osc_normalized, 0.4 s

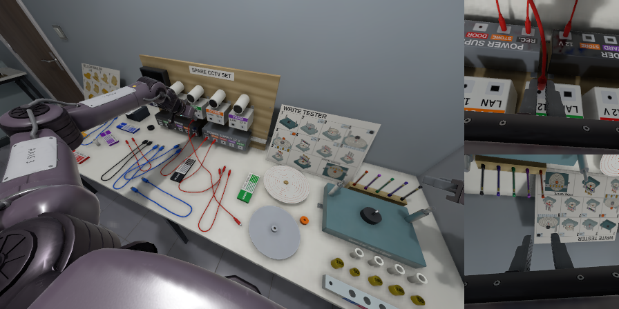R 554 -360 315, 76 20 -61, -26 97 0, 26. L 678 492 211, 64 0 -77, 0 100 0, 11. Base. Head 24 46. Camera 129 33 658, 63 28 -72, 41 -91 0

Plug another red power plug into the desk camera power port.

[0.000, 0.000, 0.000, 0.000, 0.000, 0.000, 0.52, 0.049, -0.008, -0.001, -0.001, 0.001, 0.014, 1.00, 0.000, 0.000, 0.000, 0.000, 0.000]
